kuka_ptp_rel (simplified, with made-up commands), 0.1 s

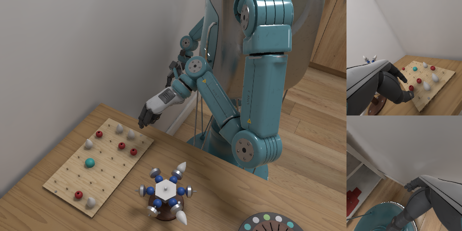R joints -18 26 -16 72 82 -28 3, 195 -227 562, -16 77 -61, 78 -28 -56, 96, tips 15 -12 123, 21 106 124, 4 106 125. L joints 8 40 -60 138 -38 -103 100, 345 213 857, 38 2 -92, -72 -62 -31, 16, tips 15 -25 125, 16 -69 126, 6 -44 74. Torso joints 317. Base. Camera 333 858 1598, -7 -67 -74, -99 10 0

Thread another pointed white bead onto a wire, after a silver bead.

R: PTP_REL {A1 -0.18, A2 0.18, A3 -0.02, A4 0.49, A5 -0.31, A6 0.05, A7 0.52}
L: PTP_REL {A1 0.39, A2 -1.20, A3 1.20, A4 -0.53, A5 1.97, A6 0.36, A7 3.31}
L: GRIP(15.6)
SET_torso({t1 -1.3})
